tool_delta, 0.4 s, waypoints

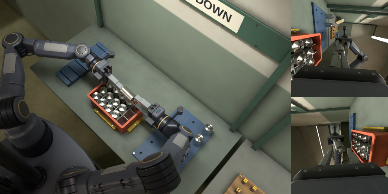R -3 944 505, -72 7 69, 5 100 -5, 50. L -79 942 572, 72 11 -69, 8 -99 -8, 9. Base. Camera 1138, 2 87 49, 100 -3 0

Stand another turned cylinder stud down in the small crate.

R531534424448500500500 L507495527551500500491 B500500500
